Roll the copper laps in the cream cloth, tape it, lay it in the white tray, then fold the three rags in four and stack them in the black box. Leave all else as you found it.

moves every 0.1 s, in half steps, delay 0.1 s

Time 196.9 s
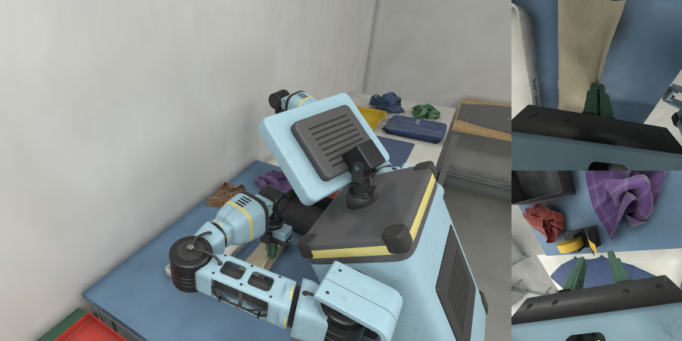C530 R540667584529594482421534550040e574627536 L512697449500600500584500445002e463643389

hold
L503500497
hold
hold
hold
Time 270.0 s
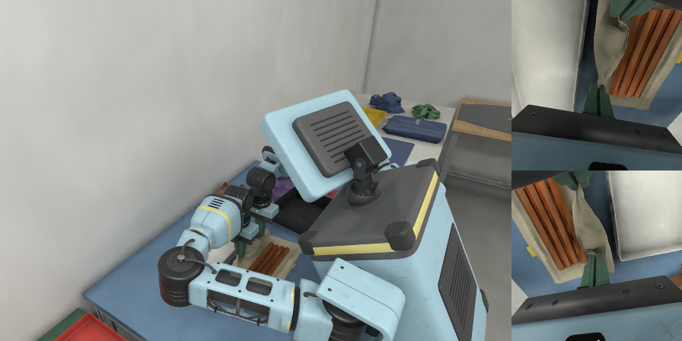C530 R503695473500600500416500555002e559617522 L487696450500600500584500445002e460641378

R506468499
R506476499
R504486498
hold
hold
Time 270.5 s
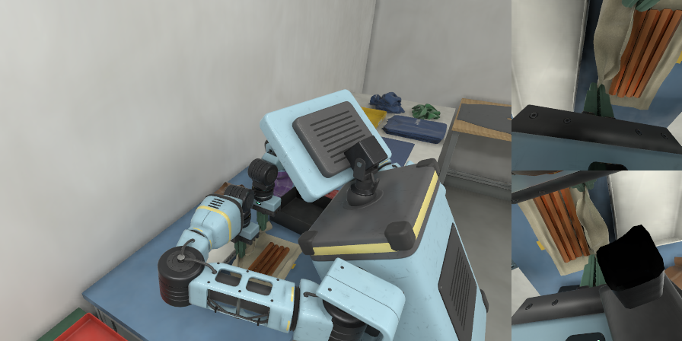C530 R505688473500600500416500555002e561614522 L487696450500600500584500445002e460641378

R498500501
hold
R500500500
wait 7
L500500500500500500512
L500498500
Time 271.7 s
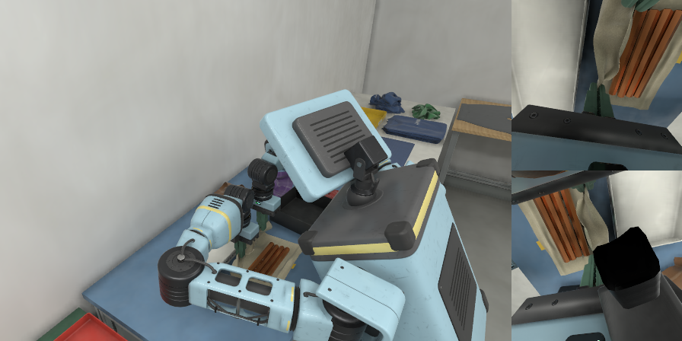C530 R504688473500600500416500555002e561614522 L487696450500600500584500445002e460641378

hold
L502498499
hold
hold
hold
R499492503 L500488496
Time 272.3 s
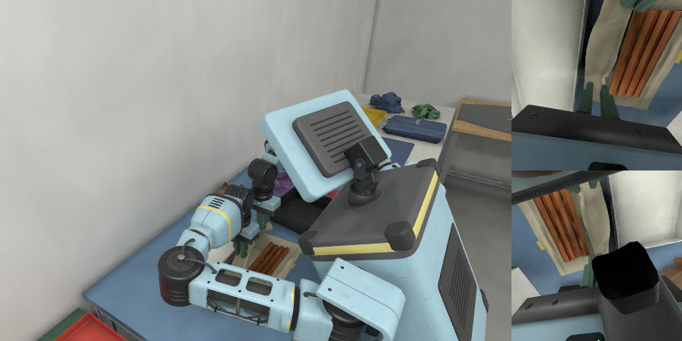C530 R504688473500600500416500555002e561614522 L487696450500600500584500445014e460640378

R495484504 L503476492
R493480505e504486494 L504472489e501480491
R494482502e502488495 L502476490e501480491
R496488502 L501484493
hold
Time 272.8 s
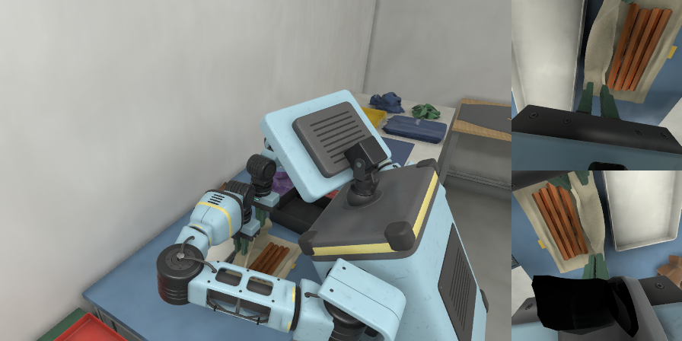C530 R503685474500600500416500555002e562612521 L488690448500600500584500445014e460637376

hold
hold
hold
L521502493504500505486
L544504485507500512500
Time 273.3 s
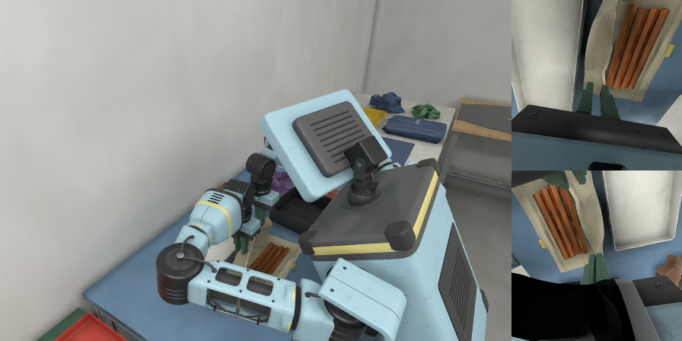C530 R503684474500600500416500555002e562612522 L488690448499600501584501446014e460637376

R500498500 L560504478512500517500
L568504475513500520500
R500498500 L570506474513500520500
L566510480512500519500e515482539
R500498500 L554520494508500514500e520486550
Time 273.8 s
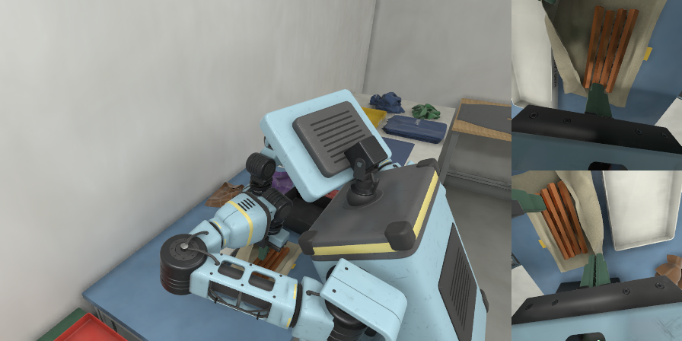C530 R503684474500600500416500555002e562612522 L505691442482598512582522447000e461633379

L546532506507500510500
L540536511506500508500
R498500501 L537538510506502508500
L528534510505502507500
R500498500 L518532507503500503500
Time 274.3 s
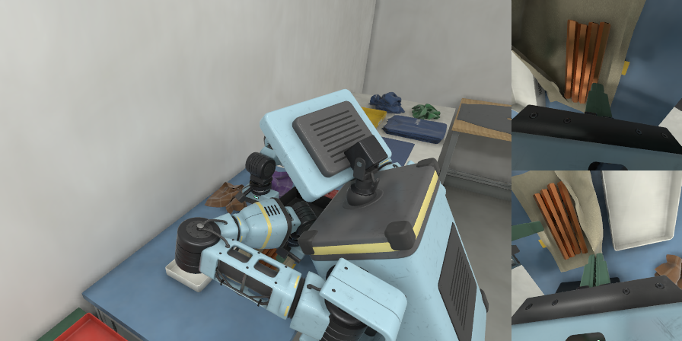C530 R503683474500600500416500555002e562612521 L517700444472594518579533448000e466634394

L507528506
L498524505500500500500
R500498500 L493514505
L492506506
R498498501 L490502507
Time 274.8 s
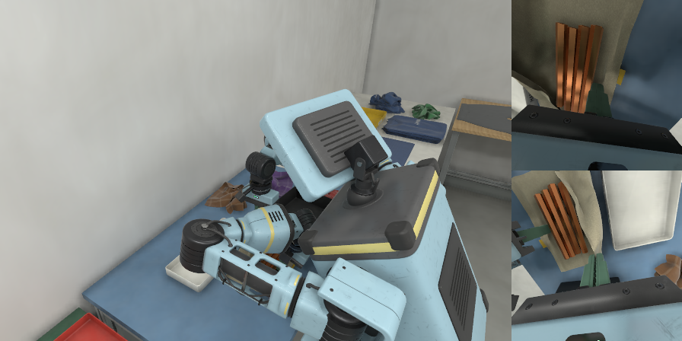C530 R503683474500600500416500555002e562612521 L518706445471594519579534449000e468638398

L488502507
L487502510
R500500500 L487502510
R500498500 L488502507
L489502505
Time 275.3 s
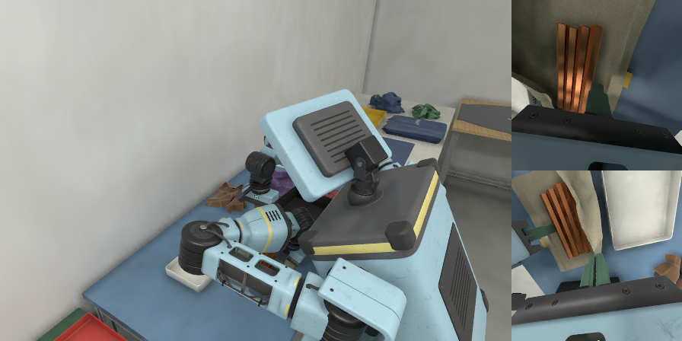C530 R503683474500600500416500555002e562612521 L516706447472594519579534448000e467638397

L491502504
hold
hold
L498502501
hold
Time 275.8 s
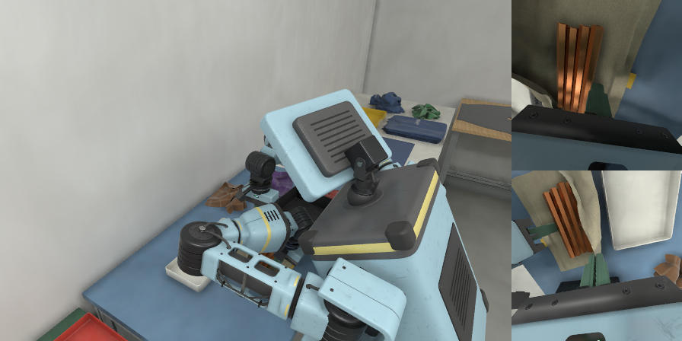C530 R503683474500600500416500555002e562611521 L515706448471594519579534449000e467638396

hold
L498502501
hold
R499502503 L496502502
R497504503 L493502503
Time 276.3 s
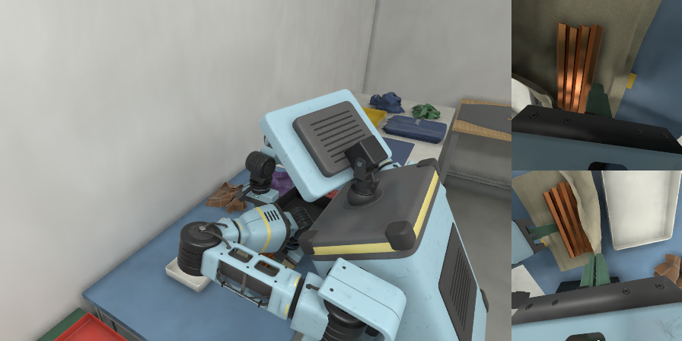C530 R503683474500600500416500555002e562611521 L515706448471594519579534449000e467638396

R494504502 L492502506
R494506502 L490502507
R495506504 L490502507
R495506504 L490502507
L492502506
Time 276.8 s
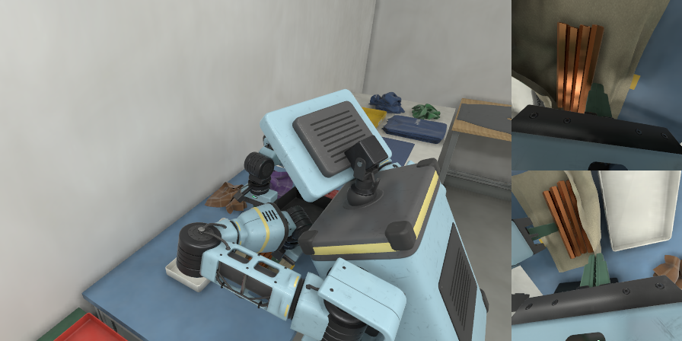C530 R502684475500600500416500555002e561612522 L513706449471594519579534448000e466638395

R496504502 L492502506
hold
hold
hold
hold
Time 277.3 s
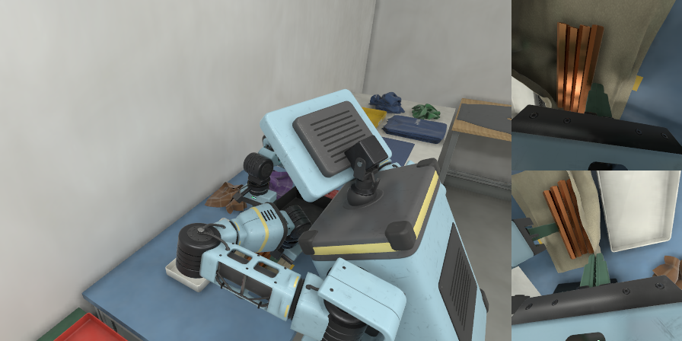C530 R501684475500600500416500555002e561613522 L512706449472594519579534448000e466638395

hold
hold
hold
hold
hold
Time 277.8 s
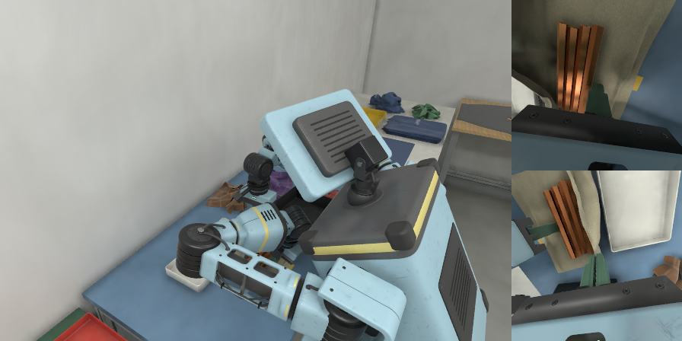C530 R501684475500600500416500555002e561613522 L512706450471594519579534448000e466638395

L499496498
R500498500 L500492496
R502496499 L498482490499500498500
R502496499 L493472483496500495500
R502496499 L487464480494500492500
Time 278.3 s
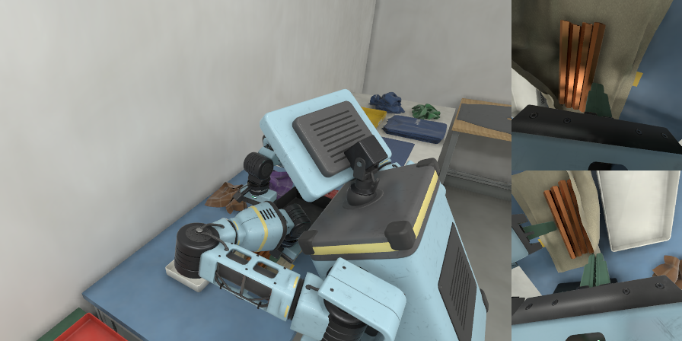C530 R501684475500600500416500555002e561613522 L511703448472594518579533448000e466637393

R502496499e502498499 L479462481493500488500e485476454
R503496497e503494497 L466464486488500483500
R504496498 L455468491487500480500
R502494499 L449472494487500480500
R502496499 L450474495487500480500
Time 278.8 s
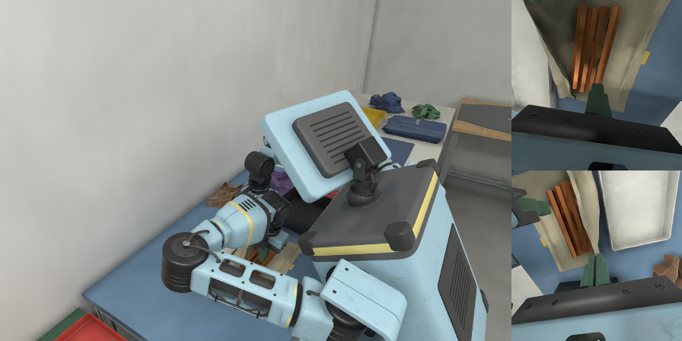C530 R502683475500600500416500555002e562612521 L502693444487599509583516446000e461633380

R502498499 L455476497488500481500
R502498499 L464478498488500483500
L480488498
hold
L500500500
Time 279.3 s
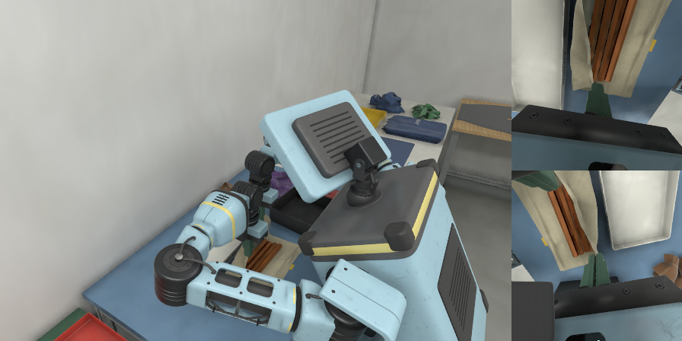C530 R502682474500600500416500555002e562611521 L493688443500600500584500445000e459635373

hold
hold
R509500492
R520502485
R528504479
R533508475 L503502501
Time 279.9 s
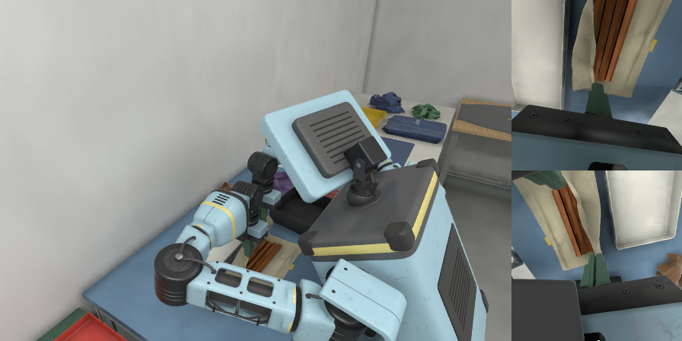C530 R505683472500600500416500555002e563611521 L493688443500600500584500445000e459634373

R532514473
R530522474e498494496
R529526477 L502500499
R528528479
R525530483 L503502501
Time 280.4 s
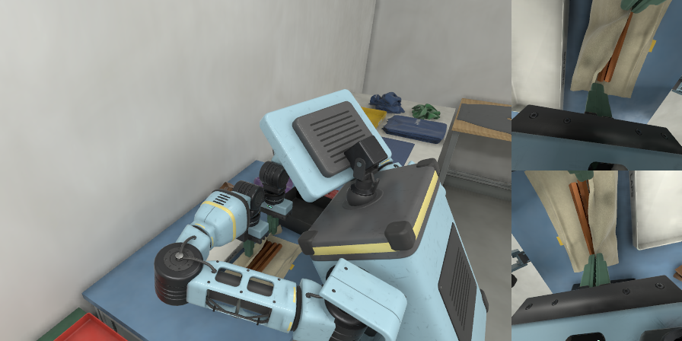C530 R514688466500600500416500555002e563610521 L494689443500600501584500445000e460634373

R520530485
R516530487
R515530489 L502502499
R511528491
R508524494e491506495
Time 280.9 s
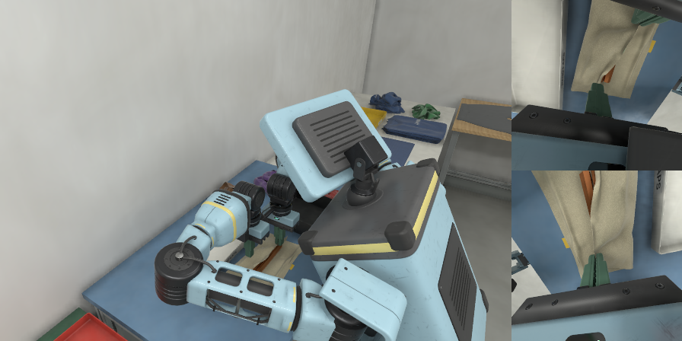C530 R519696462500600500416500555002e561612521 L494689443500600501584500445000e460634374

R505522496e493502494 L501500502
R503520497 L503500501
R504516498
R504512498
hold
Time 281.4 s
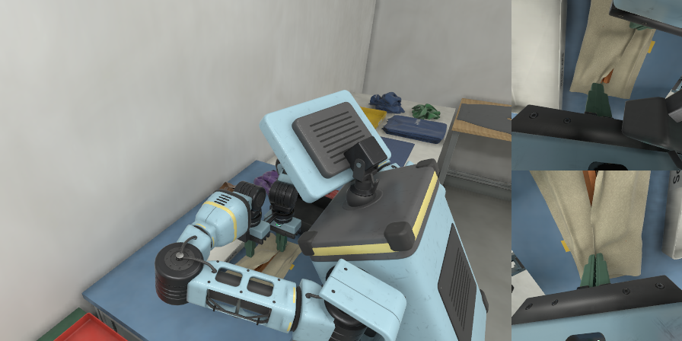C530 R520702461500600500416500555002e559614520 L495689443500600501584500445000e460635374

R500502500
hold
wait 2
L494516502
L489532505
L487540506
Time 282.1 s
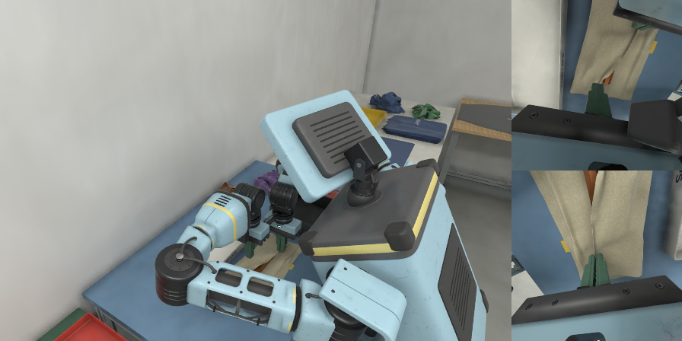C530 R520702461500600500416500555002e559614520 L494691444500600501584501445000e459635374

L487542506e499516503
L491536504
L496524502
L500520500
L502516499
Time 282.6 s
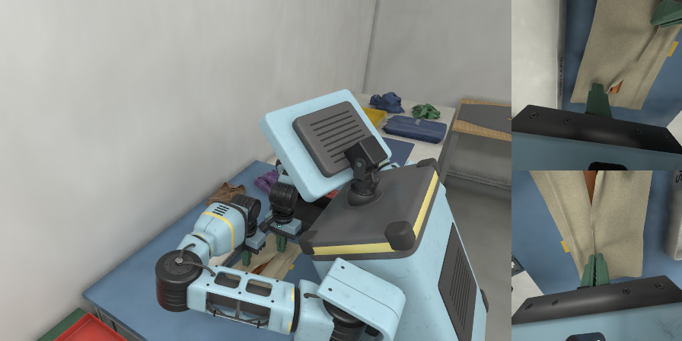C530 R520702461500600500416500555002e559614520 L492701445500600500584500445000e459640374

L507510495
L514506492
L517502488
L519500488
L519500488
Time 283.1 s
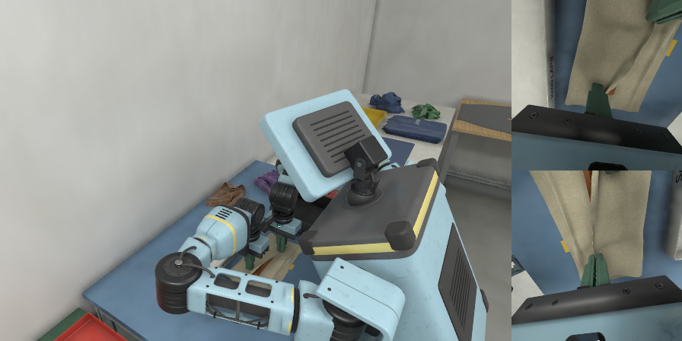C530 R520702461500600500416500555002e559614520 L495703443500600501584501445000e459642374

L519500488
L519500488
L518502486
L517500488
L513500490
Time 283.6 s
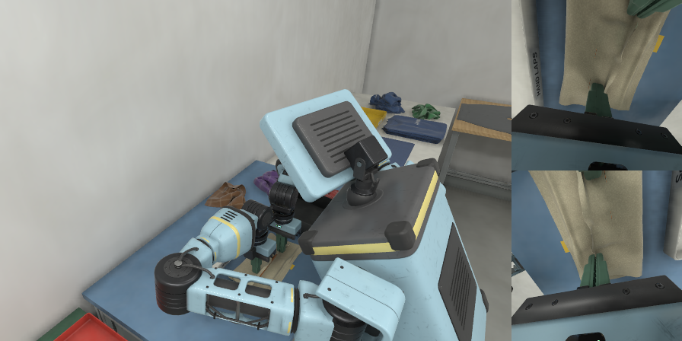C530 R520702461500600500416500555002e559614520 L500703439500600501584501445000e459642374

L508500494
hold
hold
hold
R500502500 L504500500
R500504500 L511498500
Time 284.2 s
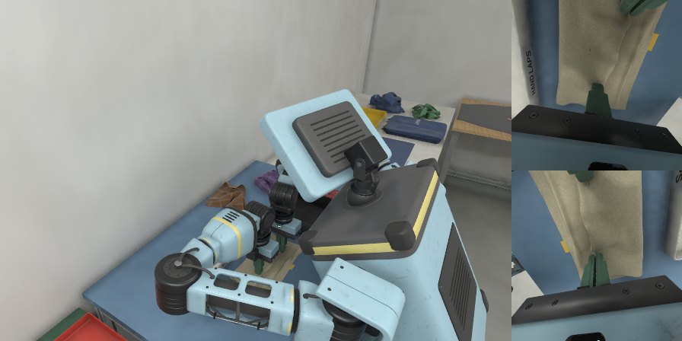C530 R520702461500600500416500555002e559614520 L501702438500600501584501445000e459642374

R500504500 L514498498
R500504500 L514498498
R502504499 L511502500
R502504499 L509506501
R500504500 L507508501
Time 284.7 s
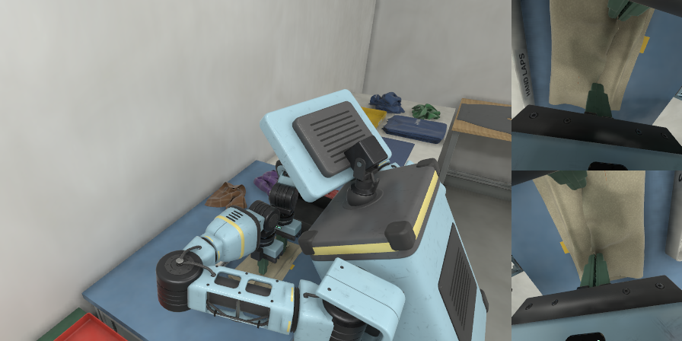C530 R520703461500600500416500555002e558615520 L505703438500600501584501445000e459642375

R500506500 L505508502
L503508501497500499500
R500504500
hold
L500500500
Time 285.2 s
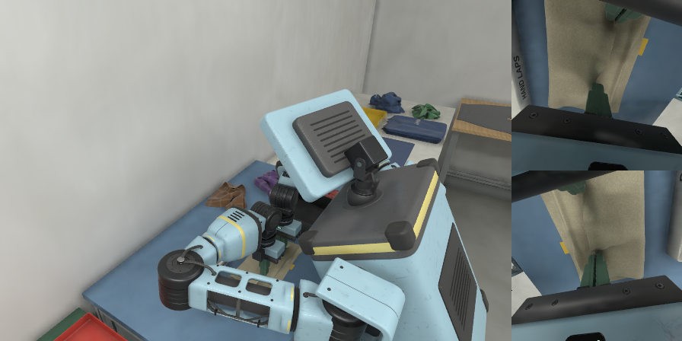C530 R520703461499600500416499555002e558615520 L506704438500600500584500445000e459642377

hold
R500504500499500498510 L500502500
R502506499499500498508 L500504500e500494500
R502506499 L500506500
R504506498 L500506500
R503506497 L500506500
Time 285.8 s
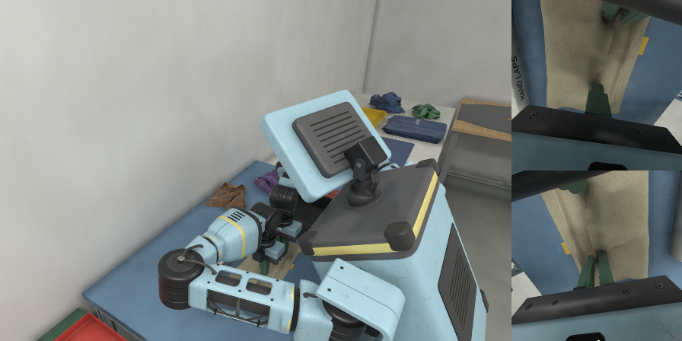C530 R521704461500600500416500555009e558616520 L506704438500600500584500445000e459642377

R501508497 L498508501
R500508500 L498508501
R500508500 L499506503
hold
L498502501
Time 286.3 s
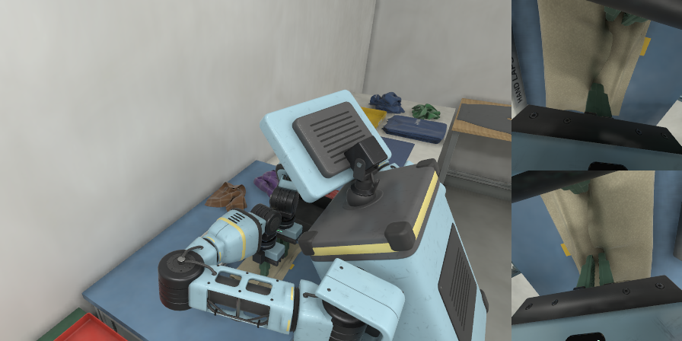C530 R521706460500600500416500555009e557617520 L506706439500600500584500445000e459643377

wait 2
R502500499 L502502499
R505498496 L505500496
R508492494 L508494492
R510486493 L508486492
R510478493 L506476493
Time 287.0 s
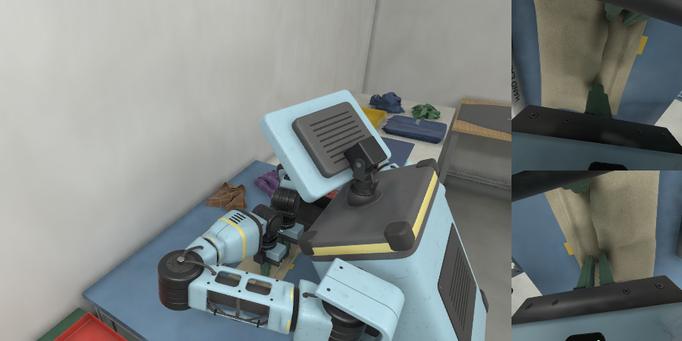C530 R522705460500600500416500555009e557616520 L507705437500600500584500445000e459643377

R508472494 L506472493
R507470495e511478495 L504474494
R507476497 L502478495
R504486498 L500486496
hold
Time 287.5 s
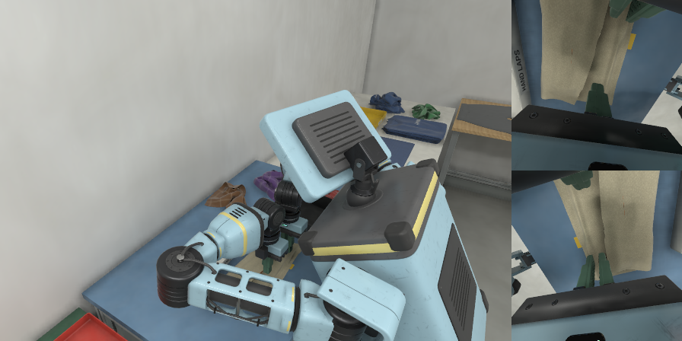C530 R525698458500600500416500555009e560612519 L508699436500600500584500445000e459639376

hold
R500500500
R500500500500500500515 L503500501500500500520
R502496504 L510504502
R504490509 L519508503
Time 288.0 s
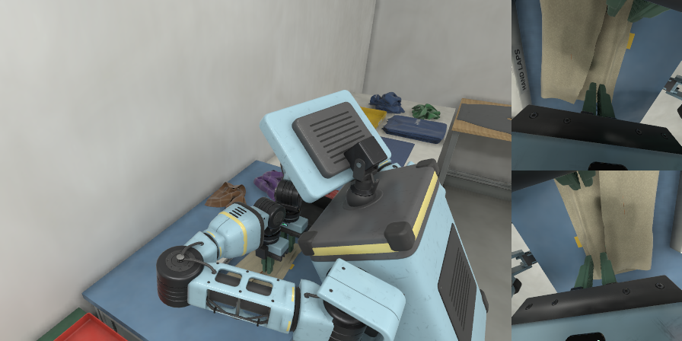C530 R525698458500600500416500555022e560611519 L508698436500600500584500445012e459639376

R507488510 L525510502
R507486512 L525510502
R507486512 L523514503
R508486514 L519518505
R508488514 L516520506
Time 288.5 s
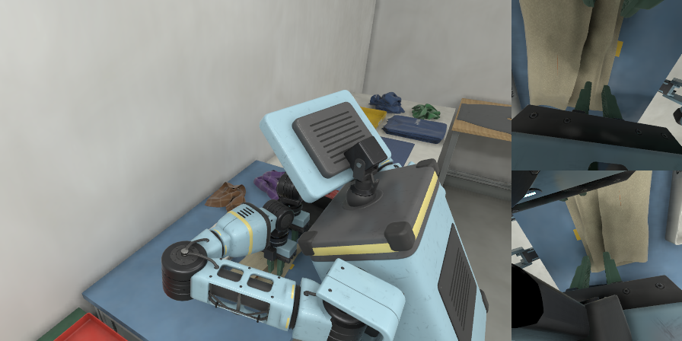C530 R526694461500600500416500555024e564610522 L514702437500600500584500445020e461640381

R507486512 L514520507
R506486513 L509518505
R506486513 L504514500
R507488510 L502510499
R506490508 L500508500
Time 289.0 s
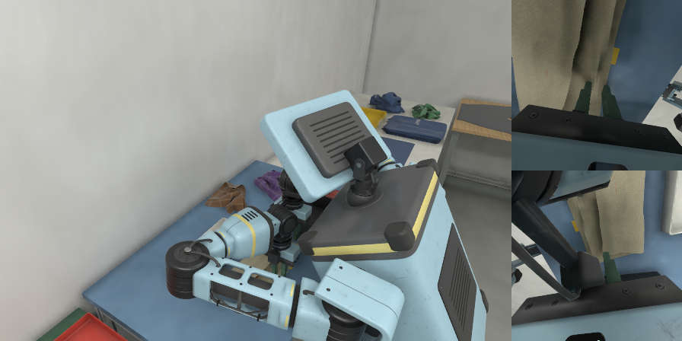C530 R528691465500600500416500555024e569609525 L517706438500600500584500445020e461643385

R502494506e506506508
hold
hold
hold
L498504501500500500496
hold
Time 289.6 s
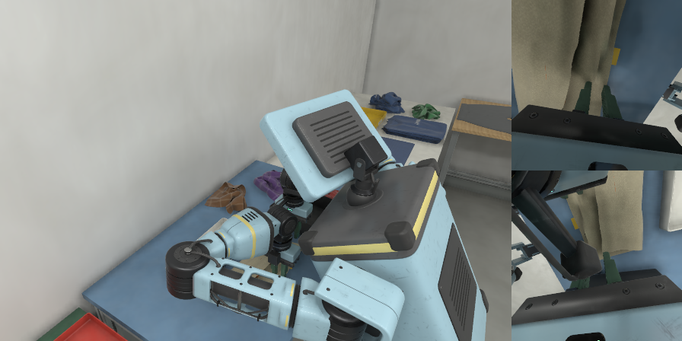C530 R529690466500600500416500555024e571610526 L517707438500600500584500445020e461643385

R501500502501500502500 L496504502500500500496
L496504502500500500496
R500500500500500500500 L496504502
L496504502500500500497
hold
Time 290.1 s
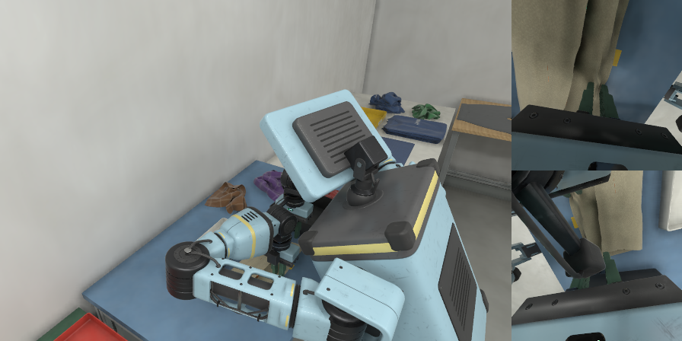C530 R529690466500600500416500555024e571610526 L516707438500600500584500445012e461644384

L498504501500500500497
L496504502
L496504502497500499497
hold
L498504501500500500500
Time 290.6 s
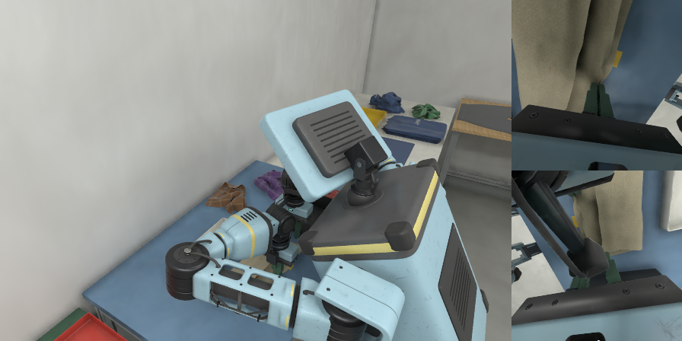C530 R529690466500600500416500555024e571610526 L516707439500600500584500445002e461644384

L498504501501500502506
hold
hold
hold
L498498501500498500492
L498490501e498488496
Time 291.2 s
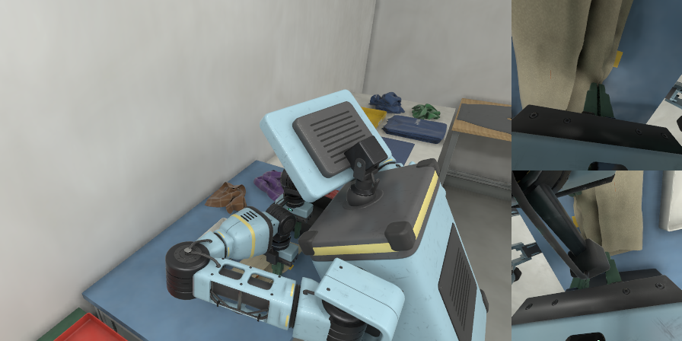C530 R529690466500600500416500555024e571610526 L516707439499600500583500445002e461643385

L496484502e498484494
L496480502499500498500e501488497
L494478502500500496500e498492490
L493478505501500493500e496492485
L490480507499500487500
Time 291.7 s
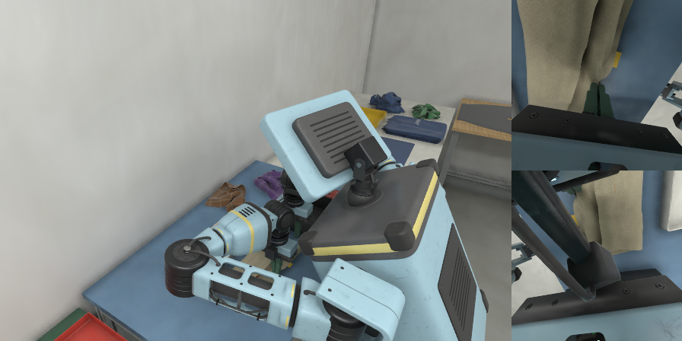C530 R529690466500600500416500555024e571610526 L515702439501600500584499446002e461641383

L487480510498500486500
L487482510499500483500
L487482510501500482500
L485484511500498480500
L481488512499498478500
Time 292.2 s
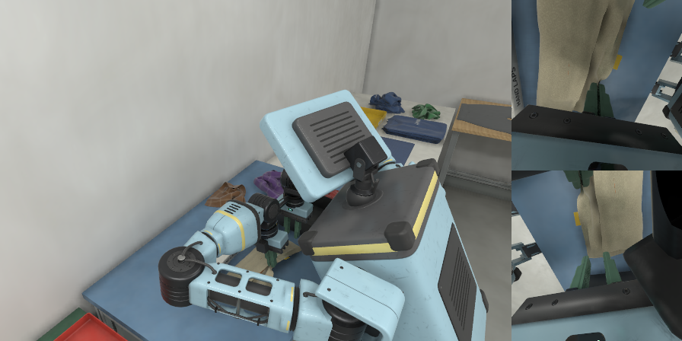C530 R529690466500600500416500555024e571610526 L511697442515599500583487446002e459642378

L481492512499498478500
L481492512500496480500
L483492512499496483500
L485494511501498487500
L492496506501500491500
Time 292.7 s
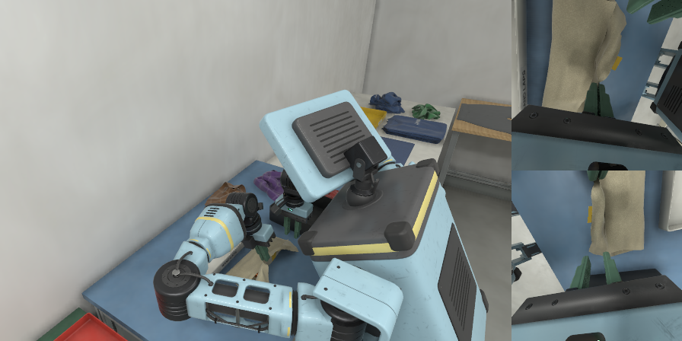C530 R529690466500600500416500555024e571610526 L506694445533594500581472448002e458647373

hold
hold
hold
hold
R497498497501500502500 L496502502500498496500
R494494496504500505500 L493504505502496490500
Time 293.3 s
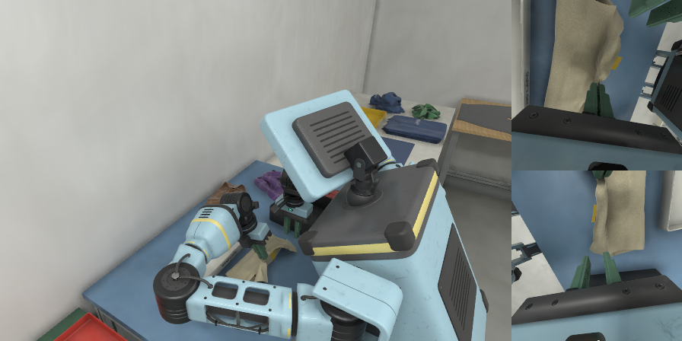C530 R529690466500600500416500555024e571610526 L505694445537593501579469448002e458648373

R491492493505500507500 L492506506503496488500
R492494491505500507500e493500499 L492506506503496488500
R491494493505500507500e489510500 L491506508501496487500
R491492493504500505500e488508498 L491506508501496487500
R491492493503500507500 L490506507503496486500
